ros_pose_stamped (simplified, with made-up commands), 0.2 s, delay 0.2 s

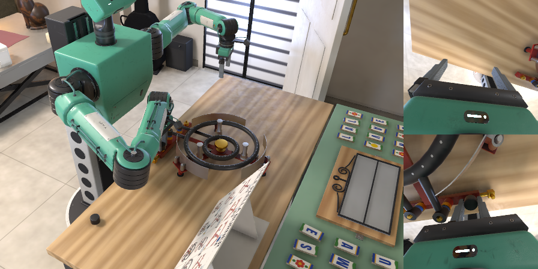R 313 -42 53, 1 -1 -100, 1 -100 1, 31. L 344 457 172, 0 0 -100, 18 -98 0, 110. Base. Camera 968 -974 1006, -36 70 -62, 88 48 3
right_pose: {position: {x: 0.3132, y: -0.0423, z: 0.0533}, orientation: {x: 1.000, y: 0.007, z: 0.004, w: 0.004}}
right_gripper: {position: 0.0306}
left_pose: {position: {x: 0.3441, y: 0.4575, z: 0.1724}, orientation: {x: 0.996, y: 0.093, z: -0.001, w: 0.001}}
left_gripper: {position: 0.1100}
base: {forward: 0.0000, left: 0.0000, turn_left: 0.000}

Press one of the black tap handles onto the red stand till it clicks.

right_pose: {position: {x: 0.3131, y: -0.0425, z: 0.0537}, orientation: {x: 1.000, y: 0.007, z: 0.004, w: 0.004}}
right_gripper: {position: 0.0416}
left_pose: {position: {x: 0.3435, y: 0.4575, z: 0.1725}, orientation: {x: 0.996, y: 0.093, z: 0.000, w: 0.001}}
base: {forward: -0.0001, left: 0.0001, turn_left: 0.000}
